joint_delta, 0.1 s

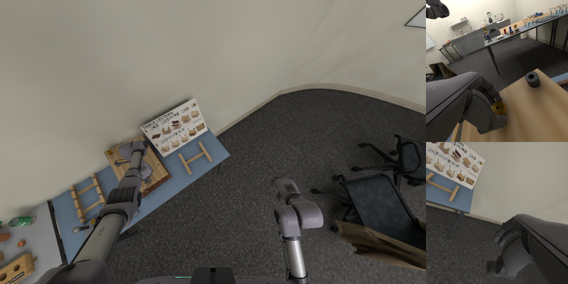R joints -35 8 138 0 -70 0, 272 -305 354, -6 -12 -99, 99 8 -7, 40, tips 15 19 124, 23 74 125, 5 74 125, -11 40 66, -27 38 59. L joints 28 15 37 22 -105 -144, 355 417 188, -16 20 -97, 71 70 2, 26, tips 14 -26 125, 22 -67 125, 5 -66 125, -12 -43 55, -28 -40 50. Torso joints 765. Base. Head 0 67. Camera 218 0 1074, 39 0 -92, 0 -100 0

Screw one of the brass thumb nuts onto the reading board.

R500500500500500500501t500500500i500500500m500500500r500500500l500500500 L457524581579507616505t500505500i500495500m500496500r500500501l500500501 B500500500 E501500
